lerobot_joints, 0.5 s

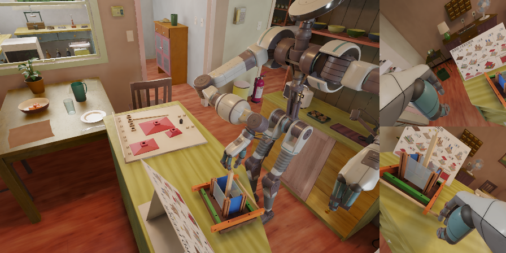R joints 74 12 -93 110 27 -99 101, 533 174 45, 1 1 -100, 99 -11 0, 16, tips 22 40 153, 33 77 155, 9 76 155. L joints 110 93 -89 105 -103 66 -154, 580 633 347, 0 0 -100, -98 -20 0, 15, tips 21 -33 153, 23 -83 155, 8 -54 93. Torso joints 553. Base. Camera 1108 766 822, -40 -72 -56, -88 47 2
{"right_j1.pos": 74.4, "right_j2.pos": 12.2, "right_j3.pos": -92.8, "right_j4.pos": 109.6, "right_j5.pos": 26.7, "right_j6.pos": -98.9, "right_j7.pos": 101.4, "right_grip.pos": 14, "right_thumb_x.pos": 21.7, "right_thumb_y.pos": 39.7, "right_thumb_z.pos": 153.2, "right_index_x.pos": 33.4, "right_index_y.pos": 76.7, "right_index_z.pos": 154.7, "right_middle_x.pos": 9.3, "right_middle_y.pos": 76.3, "right_middle_z.pos": 154.7, "left_j1.pos": 109.8, "left_j2.pos": 92.8, "left_j3.pos": -88.8, "left_j4.pos": 105.3, "left_j5.pos": -103.3, "left_j6.pos": 66.4, "left_j7.pos": -153.7, "left_grip.pos": 13, "left_thumb_x.pos": 21.4, "left_thumb_y.pos": -33.0, "left_thumb_z.pos": 153.3, "left_index_x.pos": 23.1, "left_index_y.pos": -82.9, "left_index_z.pos": 155.0, "left_middle_x.pos": 8.2, "left_middle_y.pos": -53.9, "left_middle_z.pos": 93.1, "t1.pos": 553.4, "forward.pos": 0.0, "left.pos": 0.0, "turn_left.pos": 0.0}

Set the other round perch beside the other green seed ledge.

{"right_j1.pos": 74.7, "right_j2.pos": 10.5, "right_j3.pos": -93.1, "right_j4.pos": 107.9, "right_j5.pos": 27.0, "right_j6.pos": -98.7, "right_j7.pos": 101.6, "right_grip.pos": 14, "right_thumb_x.pos": 21.6, "right_thumb_y.pos": 39.1, "right_thumb_z.pos": 153.9, "right_index_x.pos": 33.4, "right_index_y.pos": 76.6, "right_index_z.pos": 154.7, "right_middle_x.pos": 9.3, "right_middle_y.pos": 76.2, "right_middle_z.pos": 154.7, "left_j1.pos": 109.8, "left_j2.pos": 92.8, "left_j3.pos": -88.8, "left_j4.pos": 105.3, "left_j5.pos": -103.3, "left_j6.pos": 66.3, "left_j7.pos": -153.7, "left_grip.pos": 12, "left_thumb_x.pos": 21.3, "left_thumb_y.pos": -33.4, "left_thumb_z.pos": 153.3, "left_index_x.pos": 22.8, "left_index_y.pos": -81.9, "left_index_z.pos": 154.9, "left_middle_x.pos": 8.1, "left_middle_y.pos": -54.0, "left_middle_z.pos": 93.3, "t1.pos": 553.4, "forward.pos": -0.1, "left.pos": 0.1, "turn_left.pos": 0.0}
